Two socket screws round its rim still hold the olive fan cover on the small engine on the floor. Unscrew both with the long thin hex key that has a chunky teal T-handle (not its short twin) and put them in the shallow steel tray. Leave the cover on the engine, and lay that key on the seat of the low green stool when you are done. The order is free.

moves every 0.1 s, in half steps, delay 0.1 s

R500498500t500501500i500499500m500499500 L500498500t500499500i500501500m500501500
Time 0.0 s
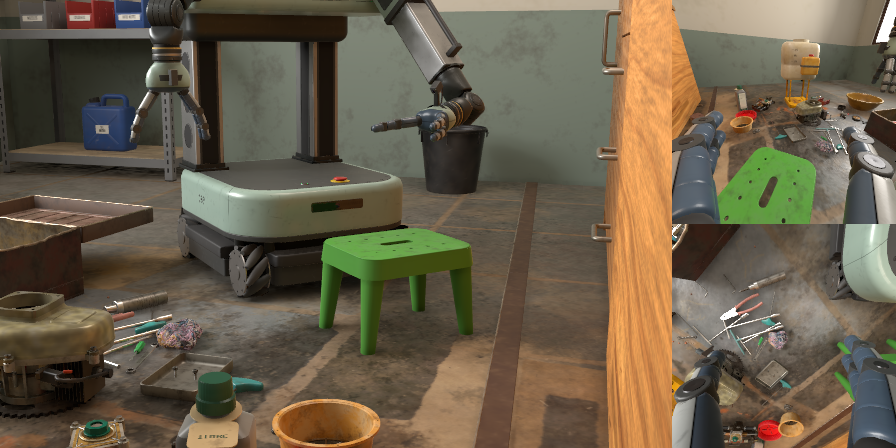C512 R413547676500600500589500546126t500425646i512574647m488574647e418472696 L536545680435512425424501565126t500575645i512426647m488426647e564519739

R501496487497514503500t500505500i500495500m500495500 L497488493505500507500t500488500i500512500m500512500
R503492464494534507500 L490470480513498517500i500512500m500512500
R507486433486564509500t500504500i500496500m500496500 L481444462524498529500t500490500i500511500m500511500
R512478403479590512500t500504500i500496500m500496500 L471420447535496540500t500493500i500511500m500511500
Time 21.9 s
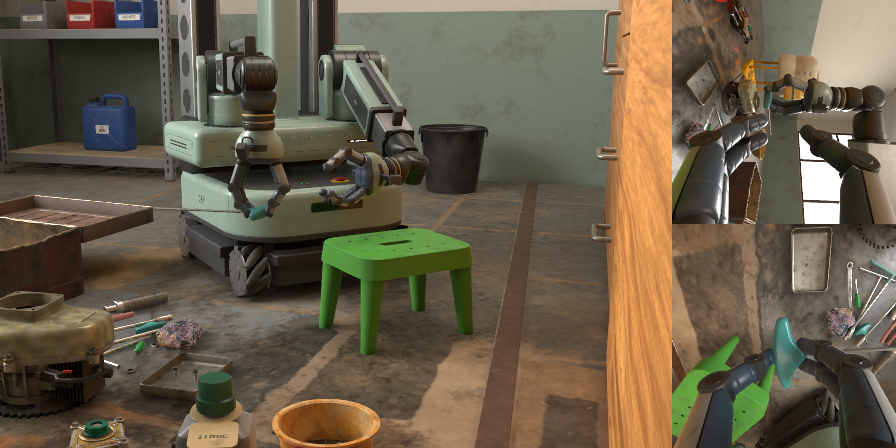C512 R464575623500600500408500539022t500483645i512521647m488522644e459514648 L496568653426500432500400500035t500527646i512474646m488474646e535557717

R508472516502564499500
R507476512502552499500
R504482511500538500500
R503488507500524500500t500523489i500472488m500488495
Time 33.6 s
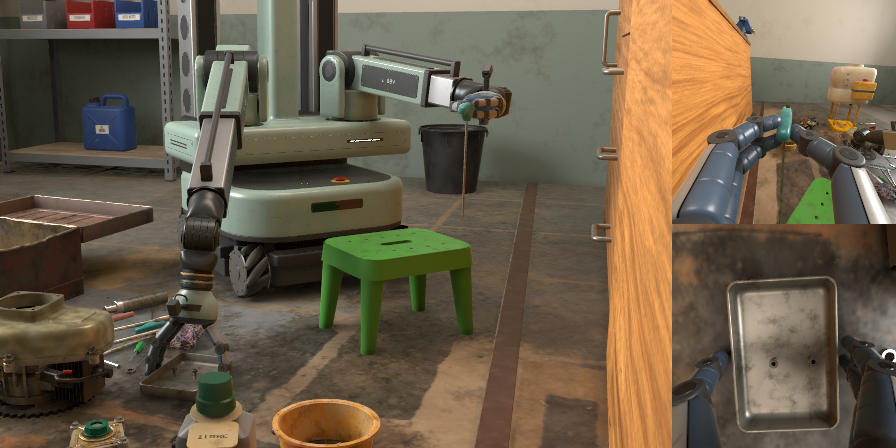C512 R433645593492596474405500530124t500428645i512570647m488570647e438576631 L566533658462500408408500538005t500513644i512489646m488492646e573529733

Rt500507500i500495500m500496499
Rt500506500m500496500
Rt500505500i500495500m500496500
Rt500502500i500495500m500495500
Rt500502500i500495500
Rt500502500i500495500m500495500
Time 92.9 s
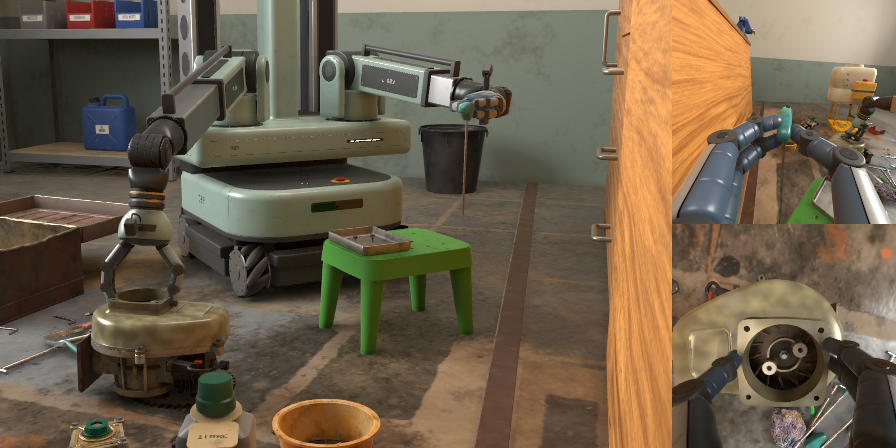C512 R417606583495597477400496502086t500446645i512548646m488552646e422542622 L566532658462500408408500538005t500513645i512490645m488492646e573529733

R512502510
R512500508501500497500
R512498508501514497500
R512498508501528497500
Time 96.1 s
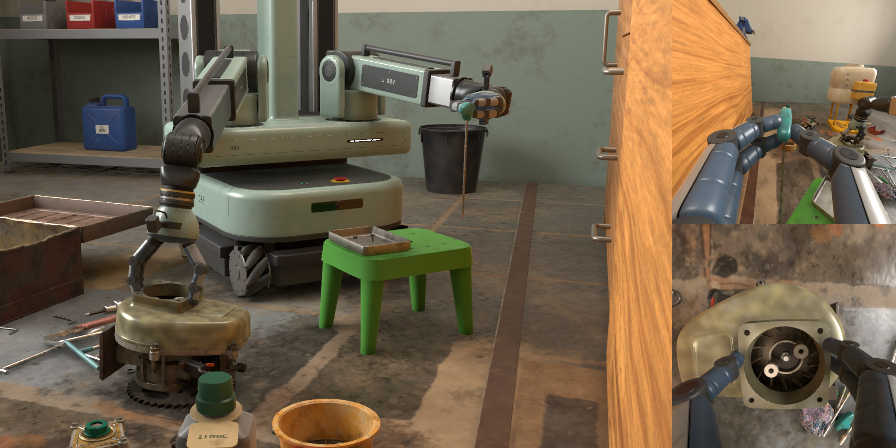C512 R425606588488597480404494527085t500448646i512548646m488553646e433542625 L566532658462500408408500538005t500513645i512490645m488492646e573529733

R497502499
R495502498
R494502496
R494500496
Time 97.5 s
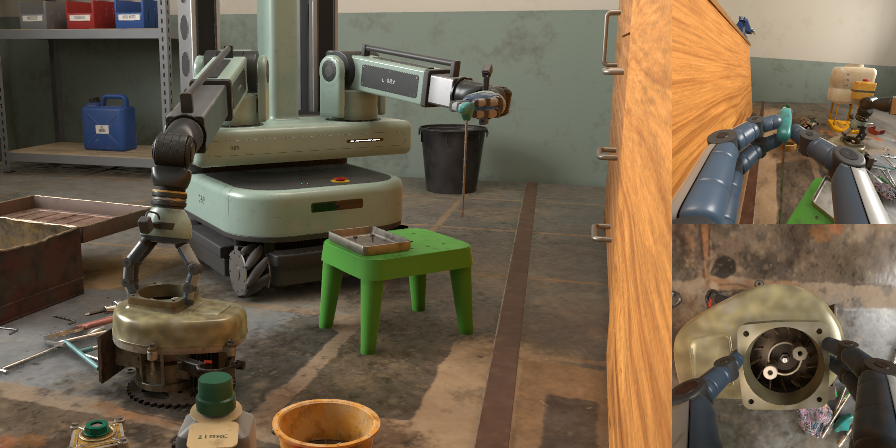C512 R423607588491598480404496526084t500448646i512547646m488552646e430542624 L566532658462500408408500538005t500513645i512490645m488492646e573529733

R500498500500500500500
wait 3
Rt500523499i500480498m500477499
R501498497499502498500t500507500i500494500m500493500
R502498495t500499500i500501500m500501500
Rt500497500i500503500m500503500
Rt500494500i500506500m500504500
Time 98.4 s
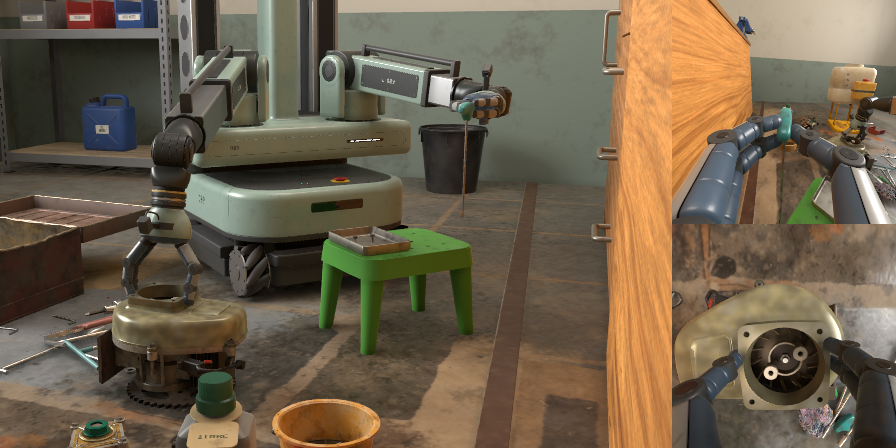C512 R423607587491598480404497527088t500447646i512549646m488555646e430542624 L566532658462500408408500538005t500513645i512490645m488492646e573529733

Rt500483499i500519500m500516500
Rt500481500i500527498m500521499
Rt500486500i500519499m500515500
Ri500507500m500504501
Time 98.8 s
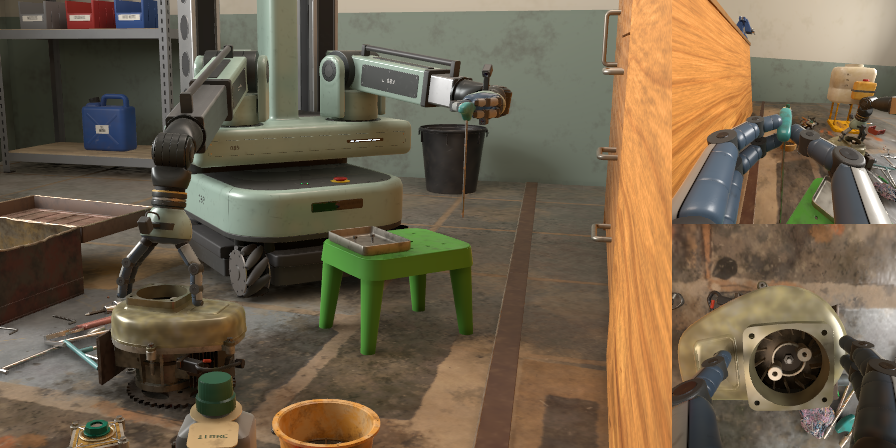C512 R424607587492598480404497527126t500427646i512576645m488577645e430542624 L566532658462500408408500538005t500513645i512490645m488492646e573529733

Rt500498500i500499501m500497501
Ri500498501
hold
hold
hold
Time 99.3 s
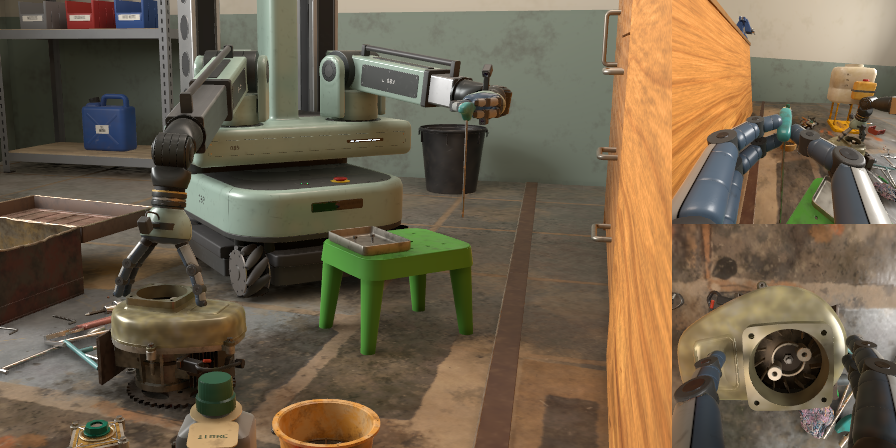C512 R424607587492598480404497527126t500425646i512575646m488574646e430542624 L566532658462500408408500538005t500513645i512490645m488492646e573529733

R500494500
R500484500
R501472504498502501500
R508456516496504501500
R519448533495508504500
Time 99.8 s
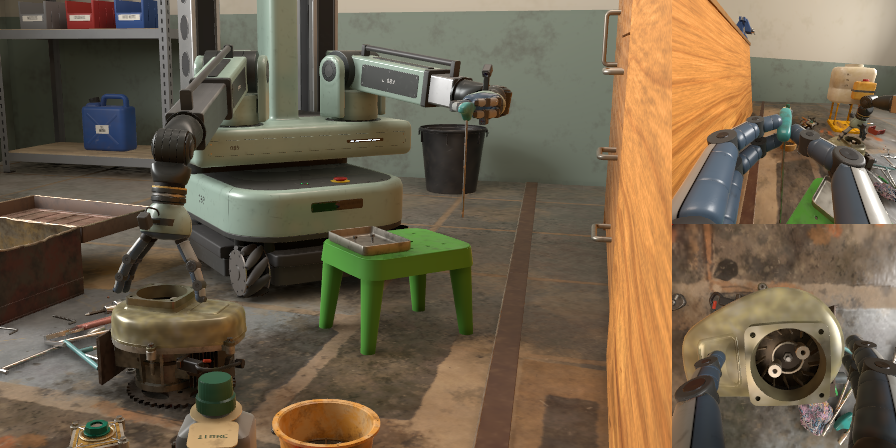C512 R424603588491597479404497528126t500425646i512575646m488574646e430539625 L566532658462500408408500538005t500513645i512490645m488492646e573529733

R534460562492514507500
R548480586489520511500
R555500603488524513500
R557512609489526515500
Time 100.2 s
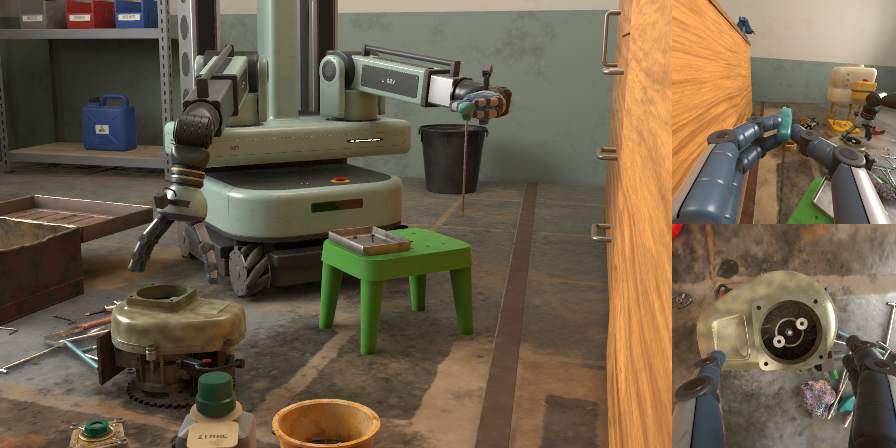C512 R430599600484595475407494537126t500425646i512575646m488574646e439536640 L566532658462500408408500538005t500513645i512490645m488492646e573529733

R555522610487526516500
R551534605486526518500
R537552591483526524500
R520572574483526528500
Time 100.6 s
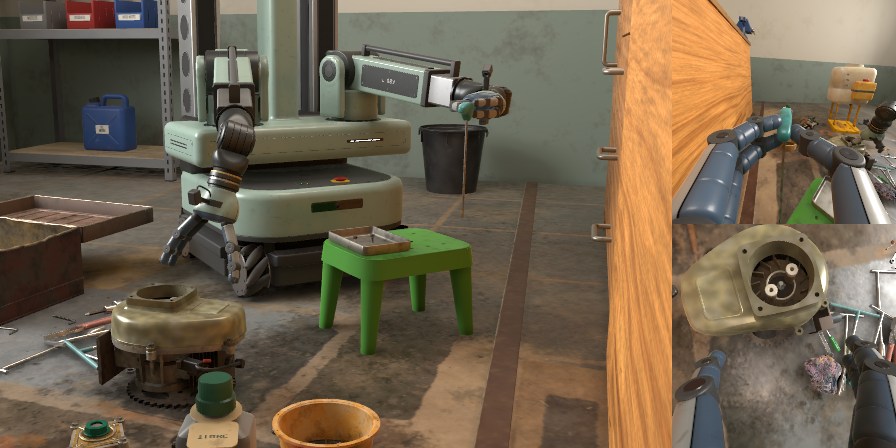C512 R437603615472592471414490550126t500425646i512575646m488574646e449540655 L566532658462500408408500538005t500513645i512490645m488492646e573529733

R503590552484524532500
R488602535484522532500
R476610516486518531500
R466610500487514527500
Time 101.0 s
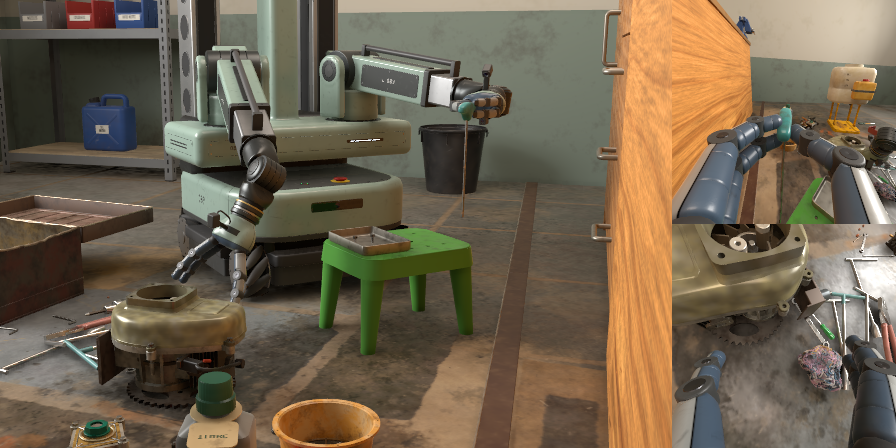C512 R437619624451581468425480563126t500425646i512575646m488574646e461560666 L566532658462500408408500538005t500513645i512490645m488492646e573529733

R462600485491510521500
R461584476494506513500
R467560476
R476538481
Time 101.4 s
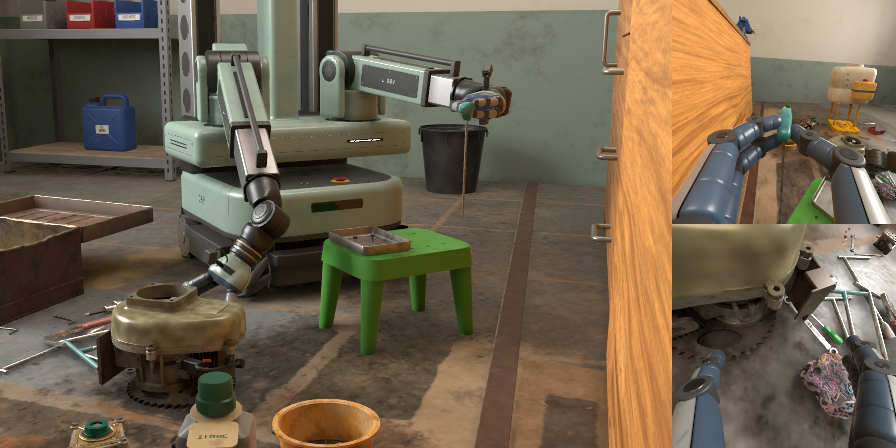C512 R430634621442575467430476568126t500425646i512575646m488574646e460576662 L566532658462500408408500538005t500513645i512490645m488492646e573529733

R488520490
R493508494
hold
hold
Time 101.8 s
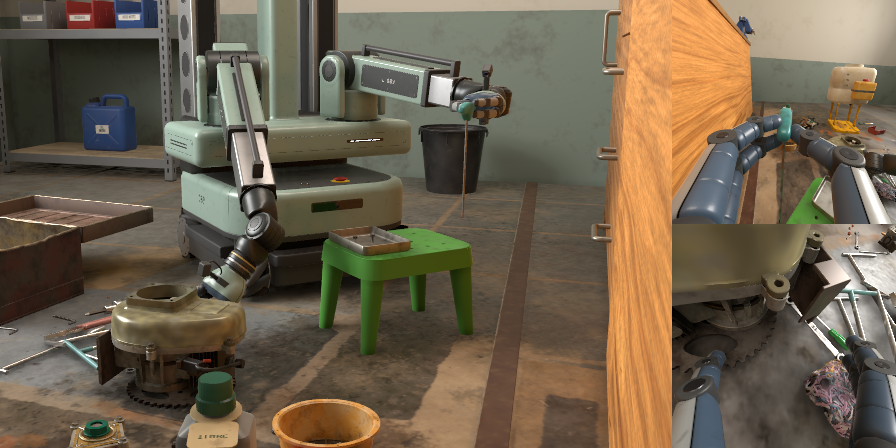C512 R429637619442574467430476568126t500425646i512575646m488574646e459579660 L566532658462500408408500538005t500513645i512490645m488492646e573529733

hold
Rt500492496i500508497m500508497
Rt500490495i500519490m500518491
Rt500491495i500520488m500521488
Ri500518488m500520487
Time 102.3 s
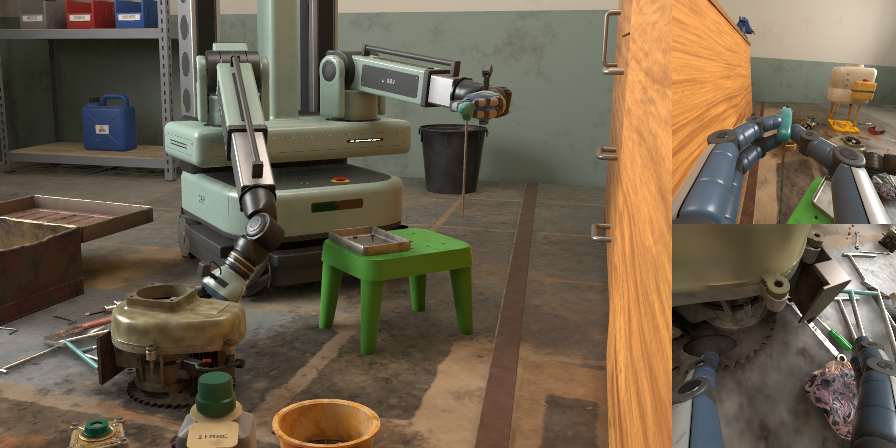C512 R429637619442574467430476568126t500416641i512590639m488589639e459579660 L566532658462500408408500538005t500513645i512490645m488492646e573529733

Ri500512491m500513490
hold
hold
Ri500501499m500504496
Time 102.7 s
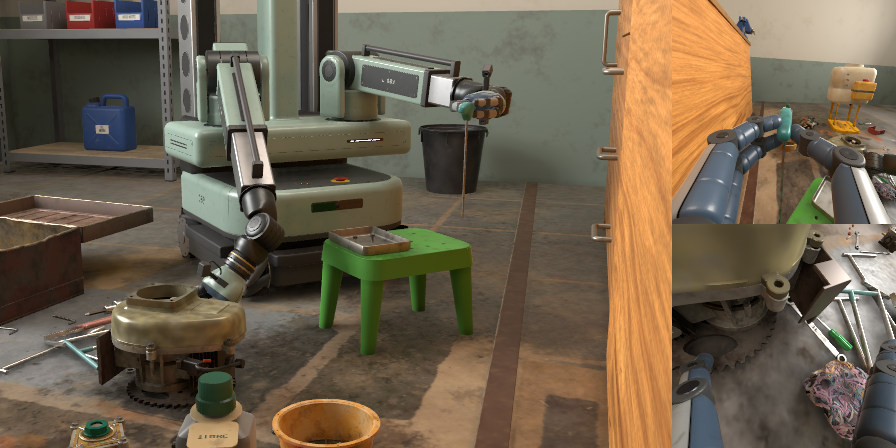C512 R429637619442574467430476568126t500414640i512601631m488599633e459579660 L566532658462500408408500538005t500513645i512490645m488492646e573529733

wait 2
R492502490501498502500i500502498
R484508480503494503500
R477514474503490503500
R477516474503488503500
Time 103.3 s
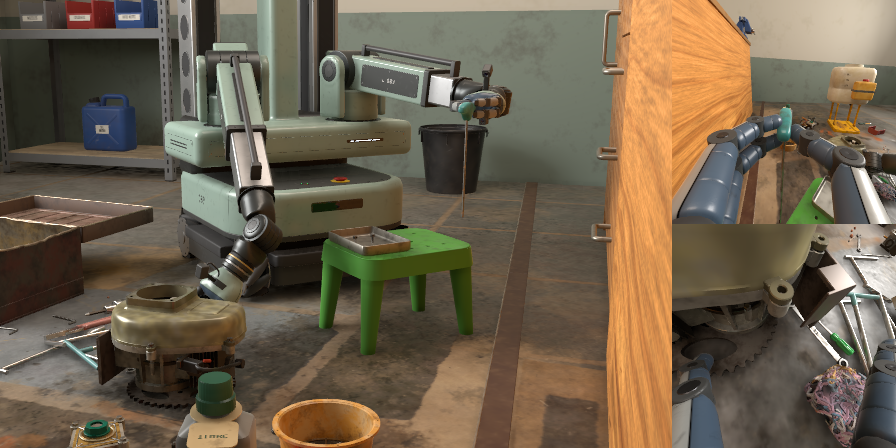C512 R427638617442574466429474565126t500414640i512600631m488599632e458580658 L566532658462500408408500538005t500513645i512490645m488492646e573529733

R482518481
R489518489
R499518498501498502500
R503516503
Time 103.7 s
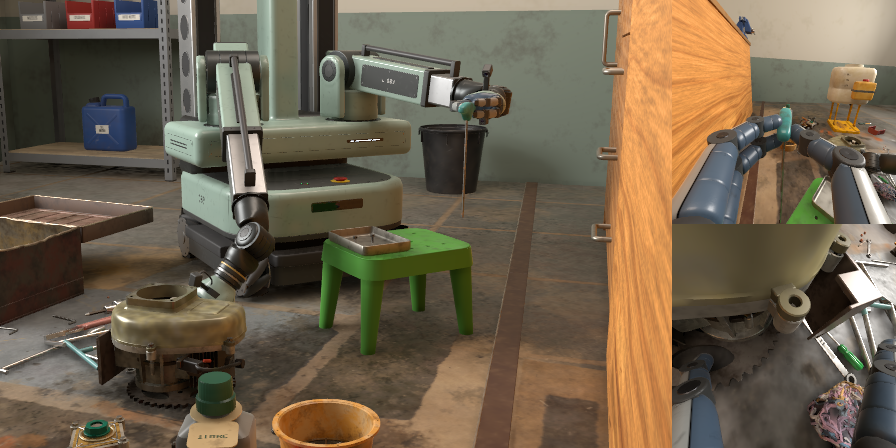C512 R424641614443574465427473562126t500414640i512600631m488599632e456582657 L566532658462500408408500538005t500513645i512490645m488492646e573529733

R511512506
R516512509
R526510512507498502500
R536508516t500499499
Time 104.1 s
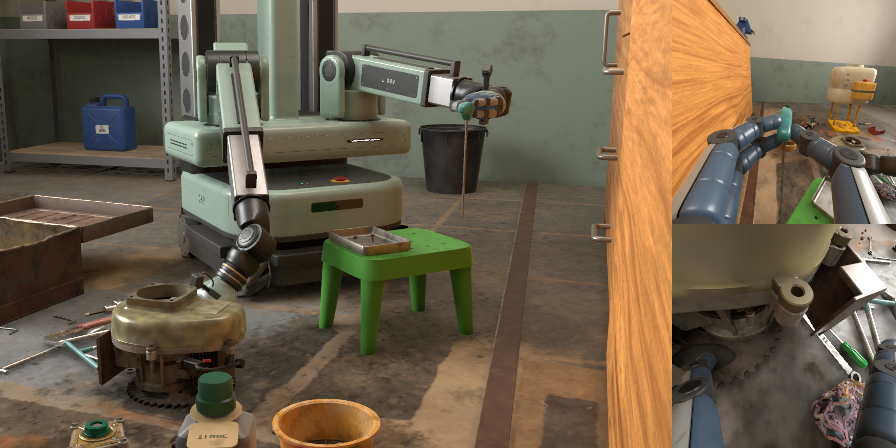C512 R426642615443574464427475564126t500417641i512600631m488599632e456583657 L566532659462500408408500538005t500513645i512490645m488492646e573529733

R541508518511496500500t500498498
R543508518t500496497
R549510522511492502500t500492495
R554510524513488501500t500488493
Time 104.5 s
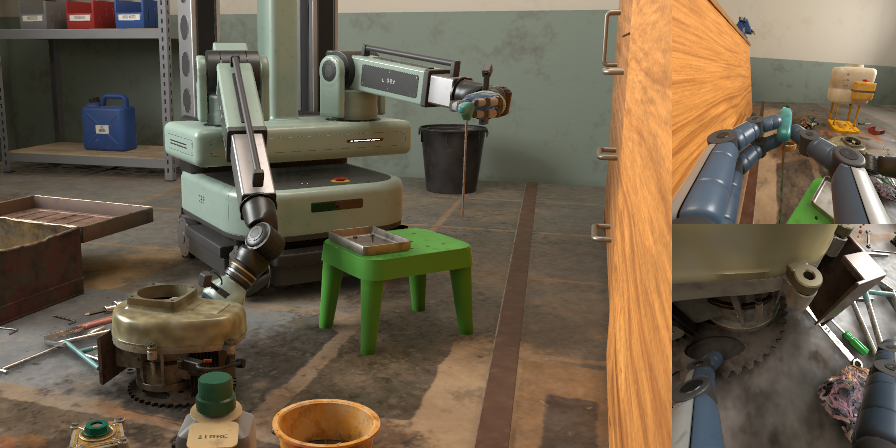C512 R431641616442574466429476566126t500424644i512600631m488599632e461583658 L566532659462500408408500538005t500513645i512490645m488492646e573529733

R554512524t500484491 L499500498
R552512523515488501500t500483490
R551512521515488501500t500482489
R551512521t500482489
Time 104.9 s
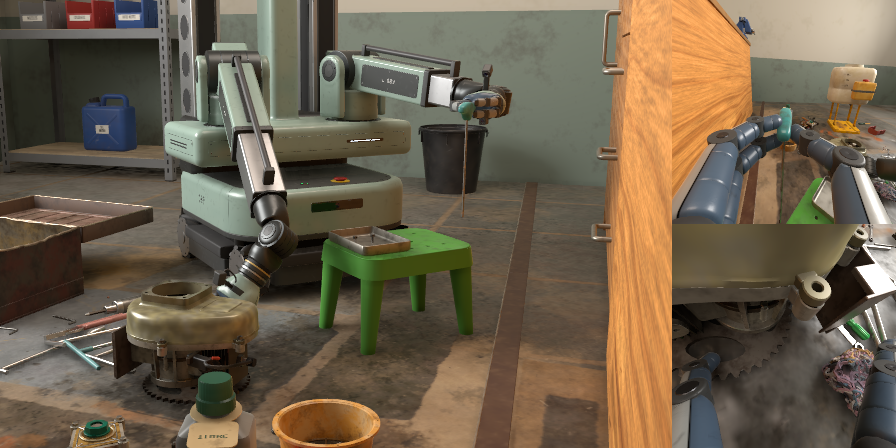C512 R438641619444576467428475565126t500420641i512600631m488599632e466582659 L566532658462500408408500538005t500513645i512490645m488492646e573529733

R546510519t500483490
R538510515511488502500t500485492 L500498500
R528510513
hold
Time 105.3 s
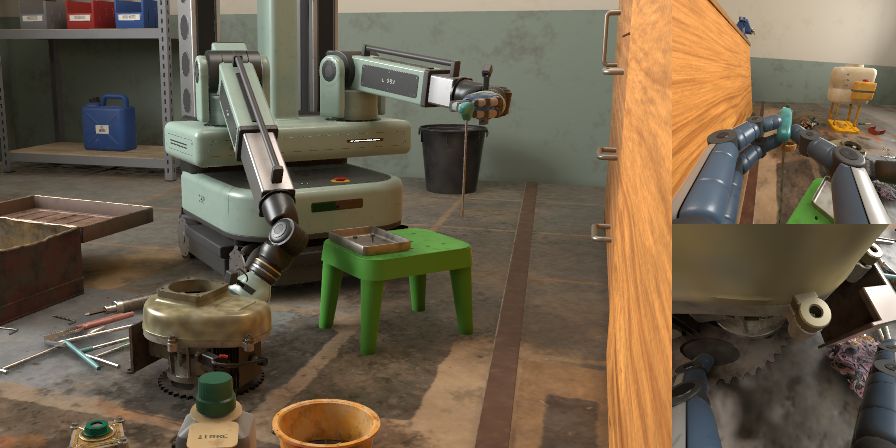C512 R442641621445577468428474564126t500415639i512600631m488599632e469581661 L566532659462500408408500538005t500513645i512490645m488492646e573529733

hold
hold
R519510510t500488492
R523510515510486503500
R529512521511484500500
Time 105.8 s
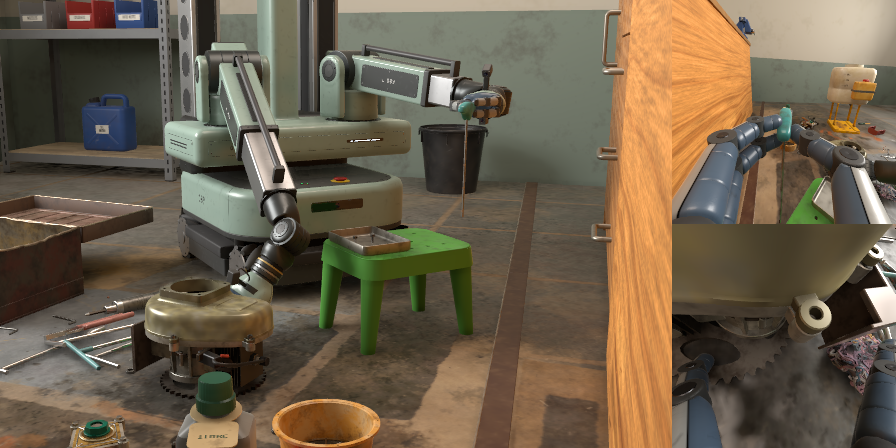C512 R443641621444577468428475565126t500415640i512600631m488599632e470581661 L566532659462500408408500538005t500513645i512490645m488492646e573529733

R535512529511480500500
R536512533512480498500
R535512536513480499500
R531512537511482500500
